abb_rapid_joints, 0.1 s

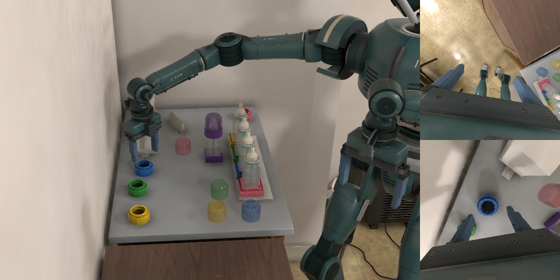R joints 77 62 -92 48 -86 76 -107, 489 -583 70, 0 0 -100, -100 -4 0, 72. L joints 102 34 -87 90 -80 100 -122, 486 144 291, 0 0 -100, 0 -100 0, 110. Torso joints 408. Base. Camera 1387 555 962, -62 -60 -51, -69 72 0
T_ROB_R: MoveAbsJ [77.3,61.8,-91.5,48.2,-85.9,76.5,-106.5], vmax, fine, tool0;
T_ROB_R: g_MoveTo 72.0;
T_ROB_L: MoveAbsJ [102.4,33.6,-86.5,90.3,-79.6,100.1,-122.0], vmax, fine, tool0;
T_ROB_L: g_MoveTo 110.0;
Set_torso [408.5];
Set_base [0.0,0.0,0.0];

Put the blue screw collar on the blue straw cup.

T_ROB_R: MoveAbsJ [75.3,60.2,-91.4,45.3,-85.4,74.4,-107.9], vmax, fine, tool0;
Set_base [0.1,-0.3,0.0];
